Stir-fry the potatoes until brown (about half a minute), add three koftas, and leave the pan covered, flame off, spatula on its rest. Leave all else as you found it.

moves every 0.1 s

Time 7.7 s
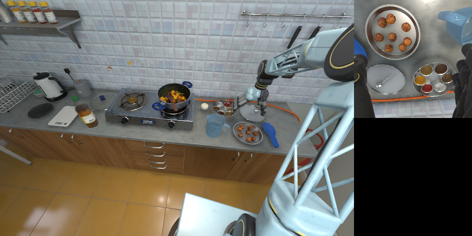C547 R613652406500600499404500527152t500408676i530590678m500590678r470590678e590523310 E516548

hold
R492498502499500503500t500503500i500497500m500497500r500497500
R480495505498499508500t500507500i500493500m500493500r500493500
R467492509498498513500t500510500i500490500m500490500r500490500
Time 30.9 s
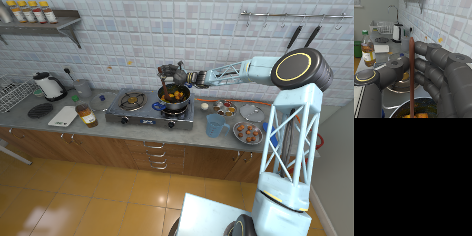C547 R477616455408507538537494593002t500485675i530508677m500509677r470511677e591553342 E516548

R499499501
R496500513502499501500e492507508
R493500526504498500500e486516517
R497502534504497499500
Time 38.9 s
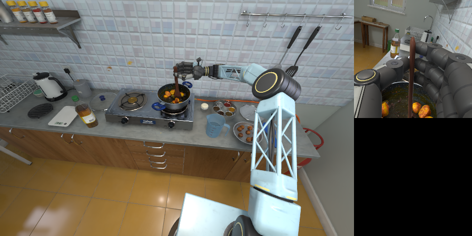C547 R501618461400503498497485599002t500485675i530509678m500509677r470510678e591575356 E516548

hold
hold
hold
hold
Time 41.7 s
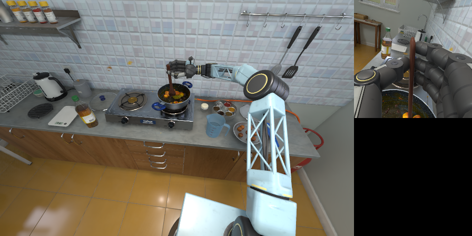C547 R490618468400503504503482598001t500485675i530508678m500509677r470510678e585578359 E516548

R528500505501502500500e510498496
R531499496500502500500
R532498487499502500500
R528498480498502501500
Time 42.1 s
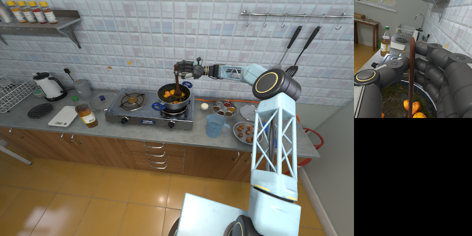C547 R503618466400503507506482598001t500485675i530508677m500509677r470510678e591575356 E516548

R520498472496502500500
R513498467495502500500
R502497465495501500500
R492498467495501500500
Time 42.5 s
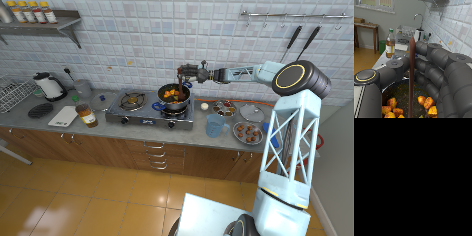C547 R507617452401503510510489599001t500485675i530508677m500509677r470510678e600563347 E516548

R480499471495501500500e498476485
R473499475495502500500e492480489
R466499482496502500500i500487493m500483491r500483492e489486494
R463500490e487493500
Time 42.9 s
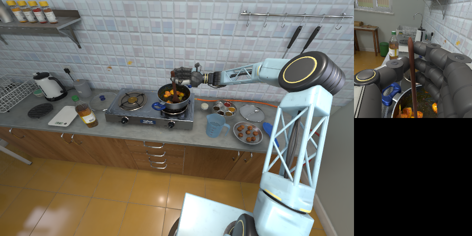C547 R495616443401503513513495599002t500485675i530506677m500509677r470513678e598554341 E516548

R461500499498501501500i500489494r500480491e484499506
R462500508499502501500
R466500517501503500500
R471500524503503500500i500487494r500483493
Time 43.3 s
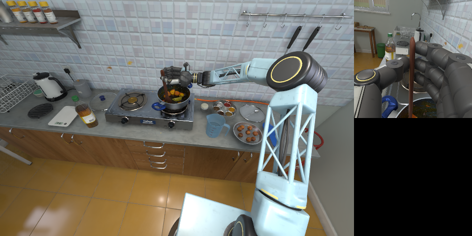C547 R479617448401503516516494599001t500485675i530509677m500509677r470510677e591556345 E516548

R479501530504503500500
R488501534505503499500
R500501535505503499500
R509501535505503499500
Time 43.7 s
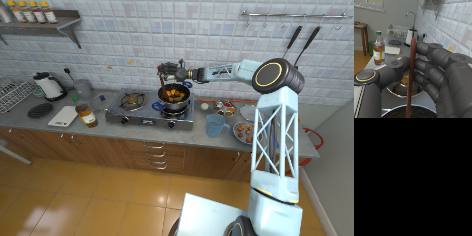C547 R476617462402503519518487597001t500485675i530510678m500509677r470509677e585564352 E516548

R519502531505503499500i500484493m500483492r500487494
R525501525505503499500
R532500517505503500500
R536501509504504500500
